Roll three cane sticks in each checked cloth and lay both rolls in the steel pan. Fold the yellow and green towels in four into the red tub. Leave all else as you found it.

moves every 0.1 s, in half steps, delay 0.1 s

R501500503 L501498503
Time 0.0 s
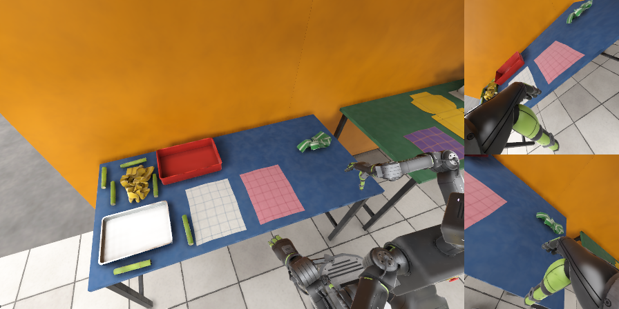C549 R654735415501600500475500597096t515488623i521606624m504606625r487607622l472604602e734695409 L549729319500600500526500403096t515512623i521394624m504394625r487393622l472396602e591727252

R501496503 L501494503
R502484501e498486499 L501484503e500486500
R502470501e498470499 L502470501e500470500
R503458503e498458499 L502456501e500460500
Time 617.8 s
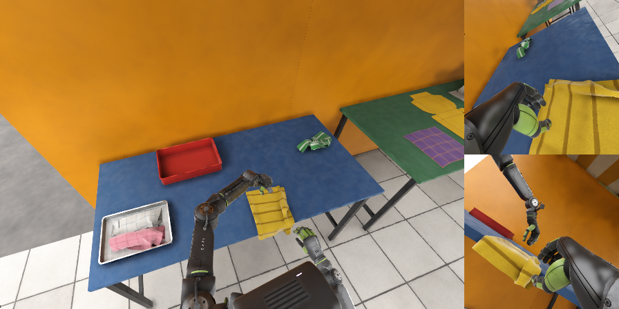C549 R576773356463555575476416549034t515523625i521571625m504571625r487571621l472574609e615759236 L540762415506600493434499425029t515475625i521431626m504431625r487431622l473429610e474700343

R494498500500506500500 B497484517
R493498502500506500500 B497484517
R492498499500508500500 B497484517
R493498497500508500500 B497484517
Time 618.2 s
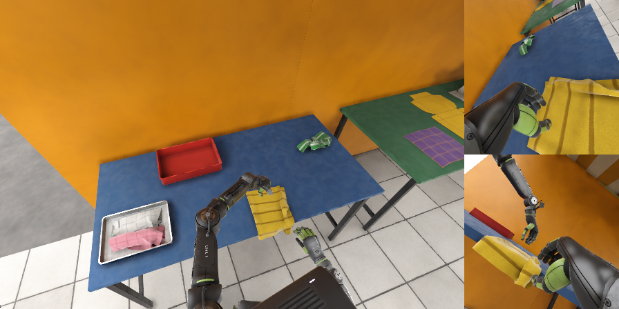C549 R576773356462555575476416549034t515523625i521571625m504571625r487571621l472574609e619760237 L538762413506600494438499421029t515475625i521431626m504431625r487431622l473429610e476700338

R494498498500506500500 B496484517
R494498500501506498500 B496484516
R494498500500506500500 B497485516
R494498500500506500500 B497485516
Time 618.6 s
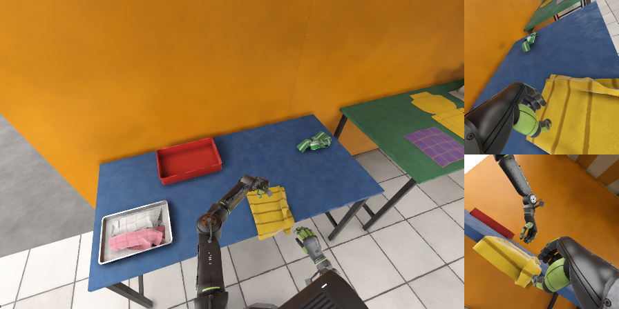C549 R576773356463555575476416549034t515523625i521571625m504571625r487571621l472574609e621761237 L537762411506600494442499419029t515475625i521431626m504431625r487431622l473429610e477700334

R494498500500506500500 B497485515
R494498498500506500500 B497486515
R496498499500506500500 B498486515
R494498500500506500500 B497486514
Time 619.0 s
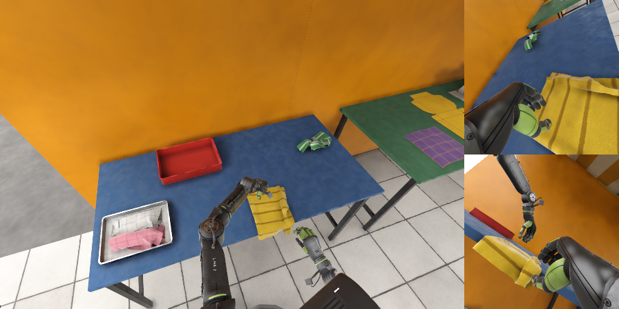C549 R576773356462555575476416549034t515523625i521571625m504571625r487571621l472574609e625762238 L535762409507600494446499416029t515475625i521431626m504431625r487431622l473429610e480700328

R494498500500506500500 B497487514
R496498499502506501500 B497488513
R494498498 B498487513
R496498499500504500500 B498487513
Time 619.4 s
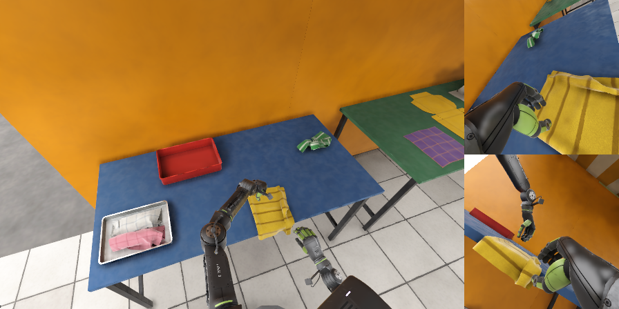C549 R576773356462554575477416549034t515523625i521571625m504571625r487571621l472574609e625762238 L534762407507600495449499414029t515475625i521431626m504431625r487431622l473429610e481700325

R496498499500506500500 B498488513
R496500499500506500500 B497489512
R494498498500504500500 B497489511
R494498498501504498500 B498490511
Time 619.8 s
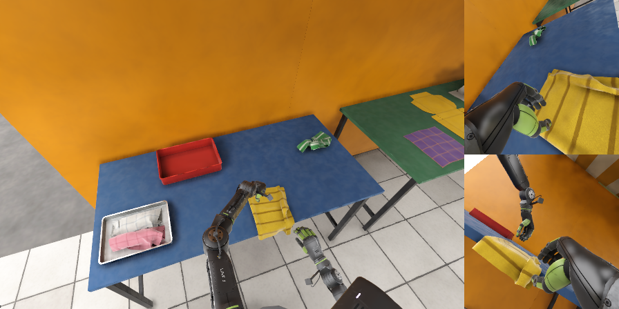C549 R577773356462554575477416549034t515523625i521571625m504571625r487571621l472574609e627763239 L533762406507600495453499412029t515475625i521431626m504431625r487431622l473429610e484700321

R496498499500504500500 B498490511
R497498501500504500500 B498490510
R498498499500504500500 B498491509
R496498499500504500500 B498492509
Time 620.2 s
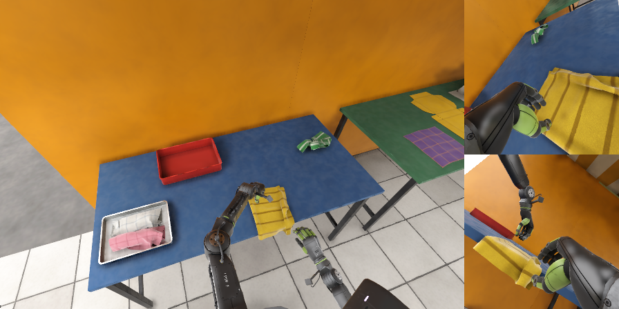C549 R576773356462554575476416549034t515523625i521571625m504571625r487571621l472574609e629763239 L532762404507600495456499410029t515475625i521431626m504431625r487431622l473429610e485700318

R496498499500504500500 B498492509
R496498499 B499492508
R498498499500502500500 B499493507
R498498499500504500500 B499493507
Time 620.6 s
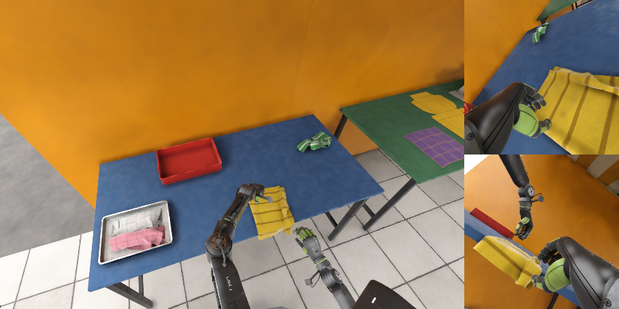C549 R576773356462554575476416549034t515523625i521571625m504571625r487571621l472574609e630763240 L531762402507600495458499409029t515475625i521431626m504431625r487431622l473429610e487700315

B499494506
R499498497500502500500 B499495506
R498498499 B498495505
R496498499500502500500 B499495505
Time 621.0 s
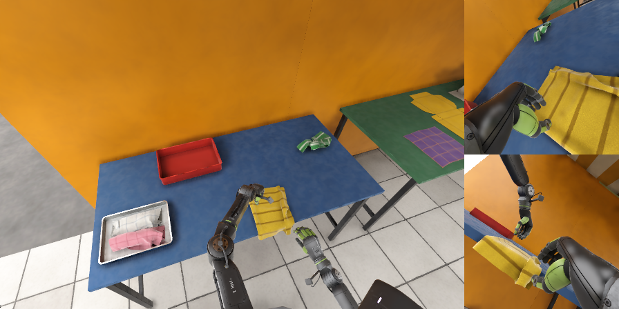C549 R577773356462555575476416549034t515523625i521571625m504571625r487571621l472574609e630763240 L531762402507600495460499408029t515475625i521431626m504431625r487431622l473429610e488700314

B499496504
B499497504
R500498500500502500500 B499497503
R499498497 B500498502
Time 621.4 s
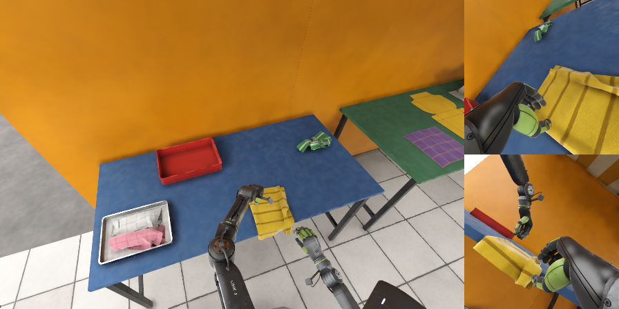C549 R576773356462555575476416549034t515523625i521571625m504571625r487571621l472574609e630763240 L530762401508600496461499408029t515475625i521431626m504431625r487431622l473429610e489700312

B500498502
hold
hold
hold
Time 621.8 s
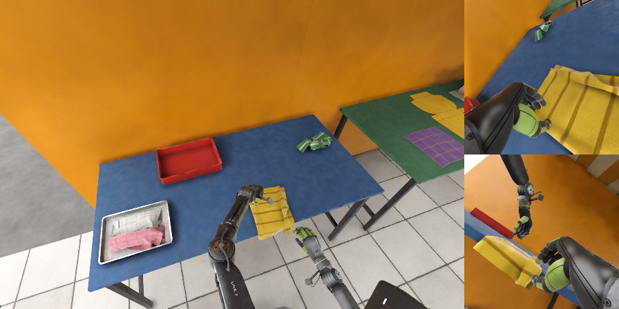C549 R576773356462555575476416549034t515523625i521571625m504571625r487571621l472574609e630763240 L530762401508600496462499408029t515475625i521431626m504431625r487431622l473429610e489700312

hold
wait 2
Re510500506
hold
Re514500508
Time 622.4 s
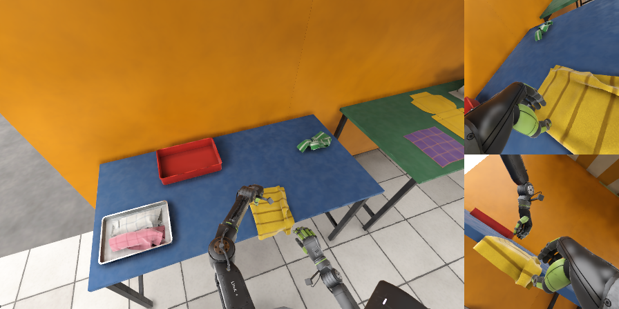C549 R576773356462555575476416549034t515523625i521571625m504571625r487571621l472574609e631763240 L530762401508600496462499408029t515475625i521431626m504431625r487431622l473429610e489700312

hold
hold
R501498498502500501500t500499500i500501500m500501500r500501500l500501500e502500501 L495492490505496498500t500503500i500497500m500497501r500496500l500497500
R503498499506502502500e494500498 L493488478510492495500m500497501
